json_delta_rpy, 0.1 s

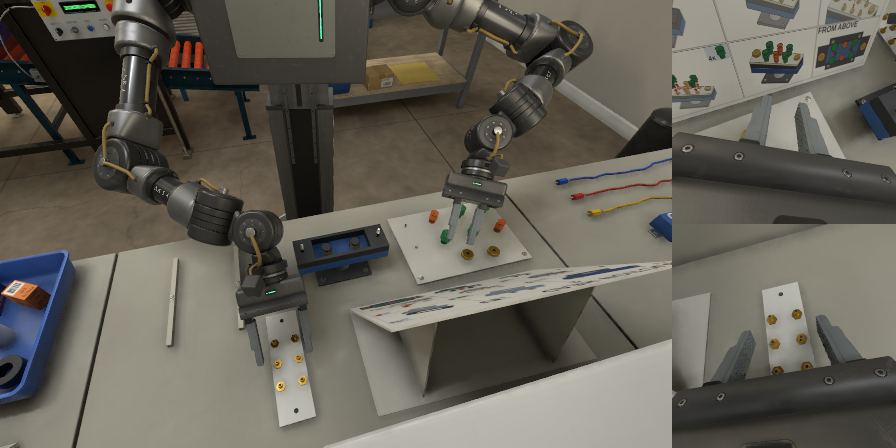R 678 8 873, 74 19 -65, 24 -97 0, 72. L 473 356 915, 72 -26 -64, -34 -94 0, 28. Camera 867 91 1429, -64 2 -76, 2 100 0

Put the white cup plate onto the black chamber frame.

{"right": {"position": {"x": 0.5, "y": -0.1, "z": -0.6}}}
